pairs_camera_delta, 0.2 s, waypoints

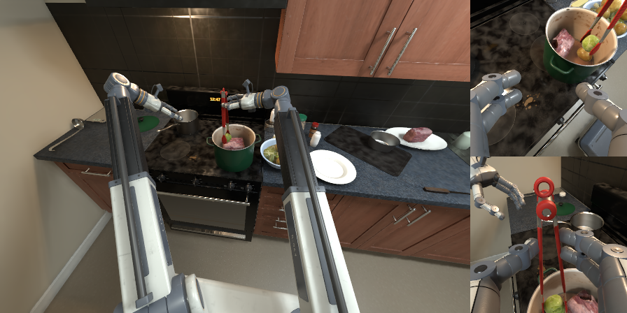R -39 -238 766, -86 -7 50, 44 -60 67, 18, tips 0 -17 145, 12 17 146, -12 19 146. L -275 -194 799, 61 25 76, 60 49 -64, 60, tips 0 39 145, 12 -38 147, -12 -38 147. Camera 740, 0 -73 -69

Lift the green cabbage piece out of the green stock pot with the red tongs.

R: position x=+80 y=-29 z=-27 rotation rx=+0.2 ry=-0.5 rz=+0.5 grip=-15 thumb thumb_x=+0 thumb_y=+20 thumb_z=-9 index index_x=+0 index_y=-16 index_z=-6 middle middle_x=+0 middle_y=-17 middle_z=-6 | L: position x=+0 y=+0 z=+1 rotation rx=+0.0 ry=+0.2 rz=-0.1 grip=+1 thumb thumb_x=+0 thumb_y=+0 thumb_z=+0 index index_x=+0 index_y=+0 index_z=+0 middle middle_x=+0 middle_y=+0 middle_z=+0
